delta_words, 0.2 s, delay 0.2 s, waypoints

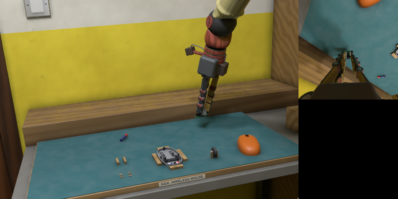R 152 328 1023, -17 96 24, -55 11 -83, 18. Camera 429, -2 28 96, 100 7 0

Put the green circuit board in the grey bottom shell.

R left 30 near 30 tipnear 3 ccw 26 tipright 8 close 5
